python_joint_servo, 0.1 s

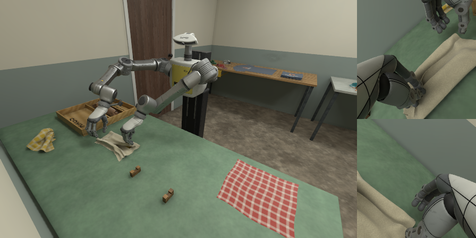R joints 96 28 -103 45 -84 37 -148, 860 -31 878, 10 2 -99, 98 19 10, 42, tips 14 21 134, 25 80 135, 7 80 135, -11 81 131. L joints 102 46 -121 93 55 -33 90, 784 132 855, 4 -1 -100, -99 15 -4, 0, tips 20 -58 131, 28 -61 137, 6 -45 132, -12 -51 131. Torso joints 603. Base. Camera 1195 767 1410, -70 -52 -50, -61 79 3
right.servo_j([1.675, 0.491, -1.796, 0.780, -1.469, 0.652, -2.588])
right.gripper.move(0.042)
right.move_thumb(0.014, 0.021, 0.134)
right.move_index(0.025, 0.080, 0.135)
right.move_middle(0.007, 0.080, 0.135)
right.move_ring(-0.011, 0.081, 0.131)
left.servo_j([1.786, 0.794, -2.116, 1.630, 0.958, -0.573, 1.567])
left.gripper.move(0.000)
left.move_thumb(0.020, -0.058, 0.131)
left.move_index(0.028, -0.061, 0.137)
left.move_middle(0.006, -0.045, 0.132)
left.move_ring(-0.012, -0.051, 0.131)
torso.move(0.603)
base.move(0.000, 0.000, 0.000)

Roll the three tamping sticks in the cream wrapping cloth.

right.gripper.move(0.043)
right.move_thumb(0.013, 0.021, 0.134)
right.move_middle(0.006, 0.081, 0.135)
left.servo_j([1.795, 0.782, -2.137, 1.604, 0.979, -0.568, 1.572])
left.move_thumb(0.021, -0.076, 0.120)
left.move_index(0.021, -0.039, 0.128)
left.move_middle(0.006, -0.043, 0.130)
